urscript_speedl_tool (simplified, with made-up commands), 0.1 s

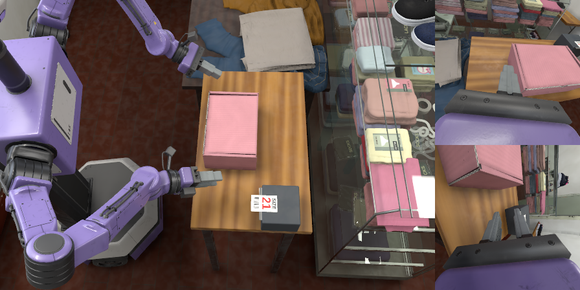R -57 1095 465, 85 46 25, 47 -88 2, 29. L -50 1061 825, 84 47 -27, -30 0 -95, 0. Camera 1196, -4 88 47, 100 5 0

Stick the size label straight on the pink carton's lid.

right: speedl(in_tool([-0.211, 0.010, 0.070, -0.63, 0.29, -0.13]), a=5)
right: rq_move(189)
left: speedl(in_tool([0.000, 0.000, 0.000, 0.00, 0.00, 0.00]), a=5)
left: rq_move(254)
